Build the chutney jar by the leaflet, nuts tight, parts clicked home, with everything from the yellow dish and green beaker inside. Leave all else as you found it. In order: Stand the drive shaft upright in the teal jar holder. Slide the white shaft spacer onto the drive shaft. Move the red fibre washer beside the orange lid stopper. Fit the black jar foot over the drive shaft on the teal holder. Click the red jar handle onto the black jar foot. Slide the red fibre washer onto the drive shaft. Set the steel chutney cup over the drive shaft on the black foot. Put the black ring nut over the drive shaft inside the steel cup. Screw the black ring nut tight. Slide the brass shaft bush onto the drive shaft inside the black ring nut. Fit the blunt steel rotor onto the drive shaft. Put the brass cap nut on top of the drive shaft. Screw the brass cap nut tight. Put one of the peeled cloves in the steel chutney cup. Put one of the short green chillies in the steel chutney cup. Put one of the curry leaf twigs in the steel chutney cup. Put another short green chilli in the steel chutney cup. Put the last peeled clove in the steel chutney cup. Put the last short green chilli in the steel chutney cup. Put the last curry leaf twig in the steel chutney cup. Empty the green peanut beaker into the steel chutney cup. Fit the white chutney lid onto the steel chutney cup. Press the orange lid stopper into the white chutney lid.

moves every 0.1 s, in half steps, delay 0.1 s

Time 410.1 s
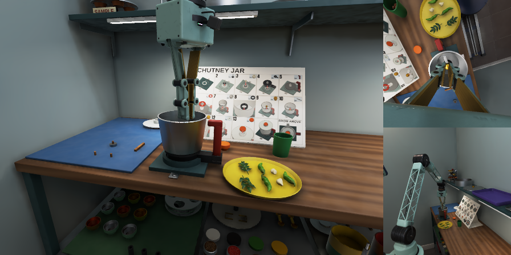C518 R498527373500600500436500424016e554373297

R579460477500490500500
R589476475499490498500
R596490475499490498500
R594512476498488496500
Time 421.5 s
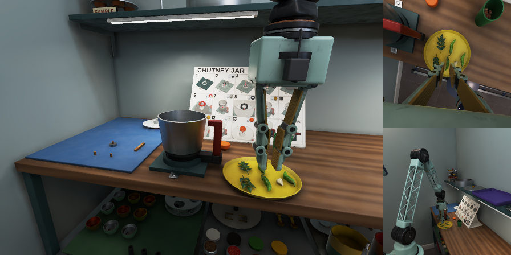C518 R544549344500600500600500494019e573364289

R502516499
R500508500
hold
R500500500
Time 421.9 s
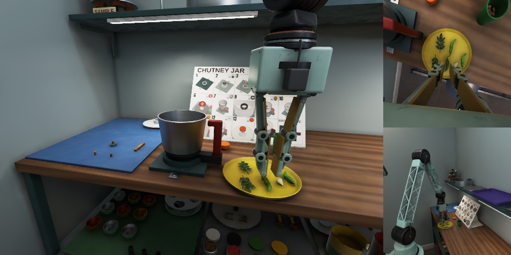C518 R544552344499600500600501494019e572365292

hold
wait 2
R501496513
R503490529500502500500
R510484554500506500500
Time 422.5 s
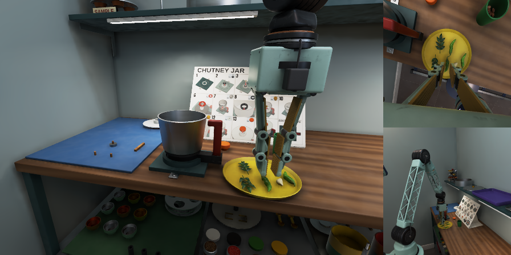C518 R544552345499600500600501494019e572365292

R511482571500508500500
R510494565499506498500
R506508545501504497500
R504516524
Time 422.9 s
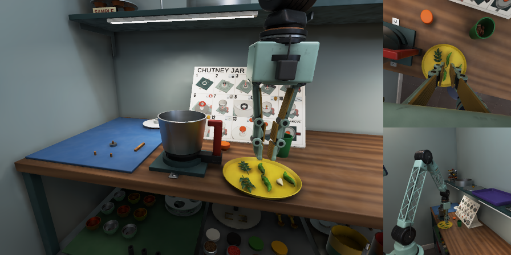C518 R547549359500600499599500489019e574368299

R501516508
R500512500
hold
hold
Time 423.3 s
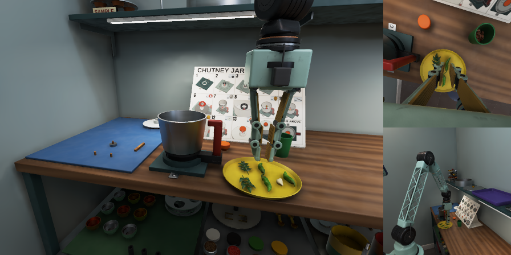C518 R547552361500600500599500489019e573369301

hold
hold
R501506502500502500500
R501512502500504500500
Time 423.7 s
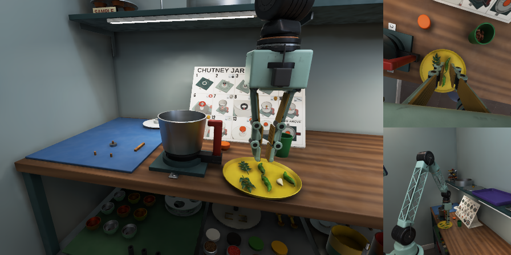C518 R547552361500600500599500489019e573369301

R501520502
R501524502501502502500
R499526503
R500522500500502500500
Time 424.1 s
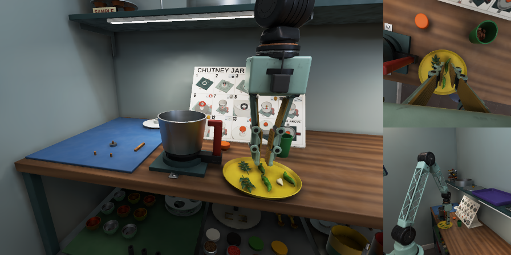C518 R547556362500600500599500487019e572371304

R500514500
R500508500
hold
hold
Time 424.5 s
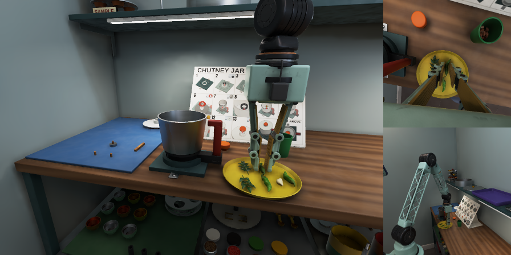C518 R547559362500600500599500486019e571373307

hold
R500500500500500500493
hold
hold
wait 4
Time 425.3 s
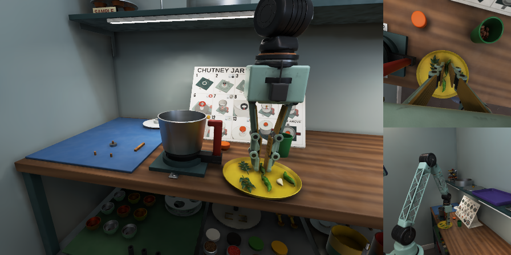C518 R547559362500600500599500486012e571373307

hold
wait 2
R500490500
R498478501
R490458502
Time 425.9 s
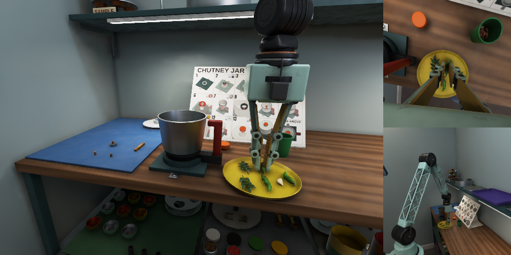C518 R547558362500600500599500486012e571372306

R478440505
R462426507
R449420513
R437418516
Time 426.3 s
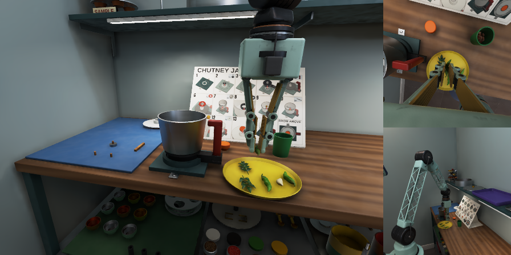C518 R540542363500600501599500486012e572367295

R433416517
R431420516
R429424517
R423440519
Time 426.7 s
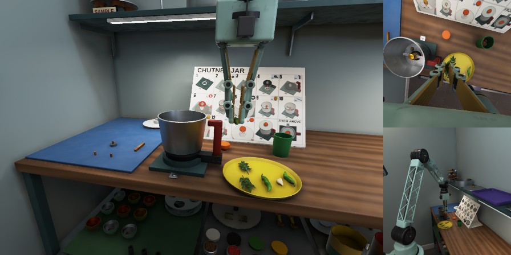C518 R527526366501600501599499486012e571364289

R418460522
R410484523
R405500523
R407522522
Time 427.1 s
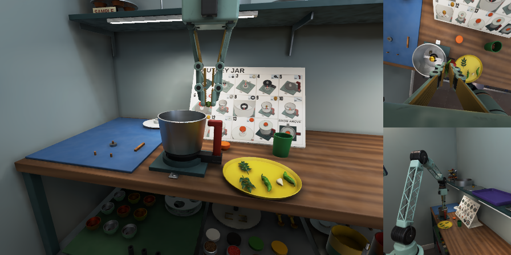C518 R509518371501600500599499486012e564366290

R413536521
R432546518
R455550512
R474548506
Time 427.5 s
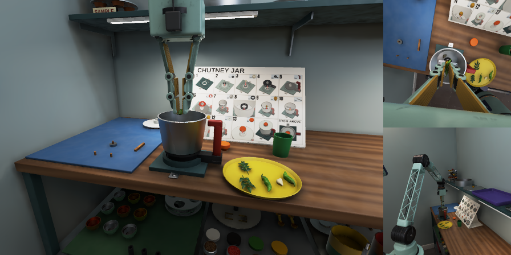C518 R491527375502600499599498486012e550375299

R486544504
R496532500
R500520500
hold
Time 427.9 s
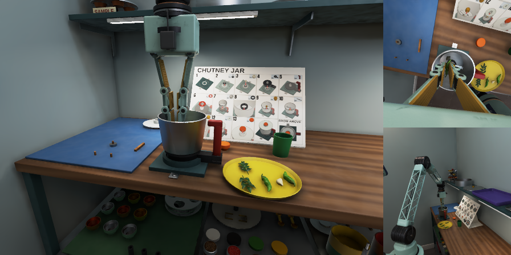C518 R490534375501600500599499486012e547378302

hold
hold
hold
R500502500500500500508
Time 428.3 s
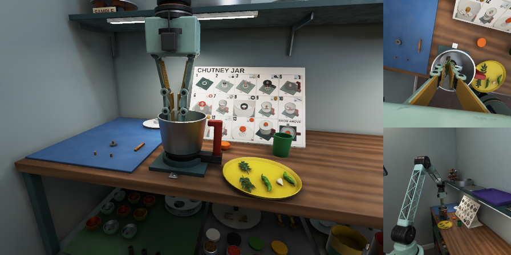C518 R490534376500600500599500486012e548378302

hold
hold
hold
hold
